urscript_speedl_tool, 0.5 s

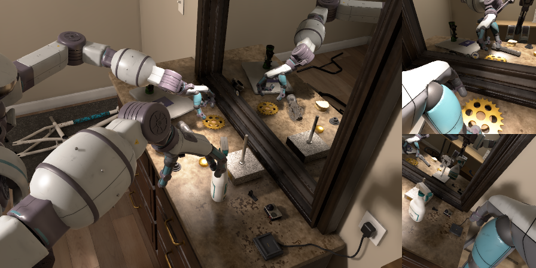R 10 728 673, 0 100 0, 93 0 38, 119, tips 21 -14 152, 30 130 154, 6 130 155. L 91 1085 1398, 44 87 -23, -51 3 -86, 40, tips 22 -15 150, 23 -95 140, 8 -54 93. Base. Camera 2052, 4 66 75, 100 -5 0

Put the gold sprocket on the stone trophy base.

speedl(in_tool([0.000, 0.000, 0.000, 0.00, 0.00, 0.00]), a=5) # right
rq_move(0) # right
set_thumb([0.000, 0.000, 0.000]) # right
set_index([0.000, 0.000, 0.000]) # right
set_middle([0.000, 0.000, 0.000]) # right
speedl(in_tool([0.007, -0.001, 0.028, 0.00, 0.00, 0.00]), a=5) # left
rq_move(195) # left
set_thumb([0.002, -0.012, -0.016]) # left
set_index([0.002, 0.007, -0.006]) # left
set_middle([0.000, 0.000, -0.002]) # left
set_base([0.000, 0.000, 0.000])
